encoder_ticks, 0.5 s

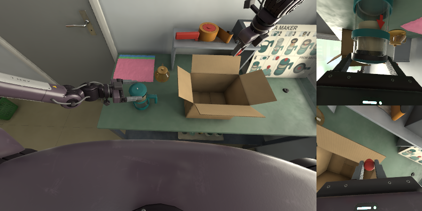R joints 125 48 -121 85 -78 13 -87, 588 -338 1082, 23 -4 -97, 49 -86 16, 28. L joints -66 126 11 113 36 20 75, 455 123 946, 32 -88 -34, 94 34 0, 90. Torso joints 741. Base. Camera 119 2 1432, 46 2 -89, 4 -100 0
3466,2597,672,3010,1164,2196,1061,28,1299,3487,2171,3337,2461,2279,2898,90,741,0,0,2048

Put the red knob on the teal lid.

3508,2462,648,3109,1203,2311,832,20,1298,3487,2171,3337,2462,2279,2897,81,741,0,0,2048
